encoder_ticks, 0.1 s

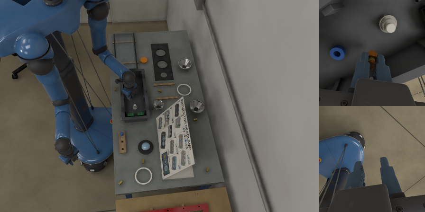R joints 45 -9 119 0 -109 -40, 285 -422 110, 0 0 -100, -8 -100 0, 29. L joints -20 -17 118 1 -101 15, 313 128 72, -1 -1 -100, -8 -100 1, 13. Torso joints 784. Base. Camera 889 -651 1587, -21 47 -86, 87 49 6
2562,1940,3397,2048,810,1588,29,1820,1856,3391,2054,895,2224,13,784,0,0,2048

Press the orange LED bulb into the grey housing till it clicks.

2556,1932,3410,2047,808,1594,29,1831,1850,3395,2057,899,2213,0,784,-4,11,2066
